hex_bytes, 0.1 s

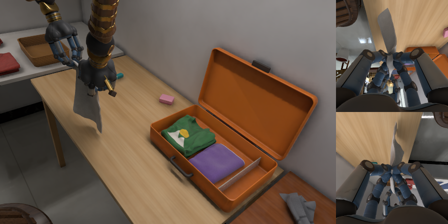R -235 567 863, -22 86 46, -96 -28 6, 5, tips 0 -13 175, 11 2 174, 1 12 173, -10 -4 173. L -368 560 1029, 37 88 -29, 12 27 96, 6, tips 0 13 174, 12 -3 173, 1 -12 174, -10 4 173. Base. Camera 850, 5 61 79, 100 -8 0

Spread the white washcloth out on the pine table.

8057F87FA800800800FF98008008008008008008008008008008008007FD8028087FC7EA80DFFF800800800800800800800800800800800800800800800
